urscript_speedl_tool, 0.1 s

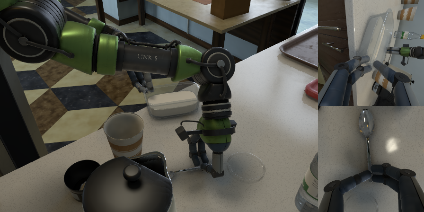R 87 528 427, -17 99 -3, -33 -3 94, 0, tips 0 -8 129, 12 8 131, -12 8 130. L -44 475 680, 47 55 -70, 31 -84 -45, 4, tips 0 14 146, 12 -11 146, -12 -4 144. Camera 534, -2 63 78, 100 2 0

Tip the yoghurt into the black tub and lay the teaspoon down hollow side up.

speedl(in_tool([-0.001, -0.001, 0.017, 0.00, 0.00, 0.00]), a=5) # right
rq_move(255) # right
set_thumb([0.000, 0.000, 0.000]) # right
set_index([0.000, 0.000, 0.000]) # right
set_middle([0.000, 0.000, 0.000]) # right
speedl(in_tool([0.000, 0.000, 0.000, 0.00, 0.00, 0.00]), a=5) # left
rq_move(255) # left
set_thumb([0.000, 0.000, 0.000]) # left
set_index([0.000, 0.000, 0.000]) # left
set_middle([0.000, 0.000, 0.000]) # left
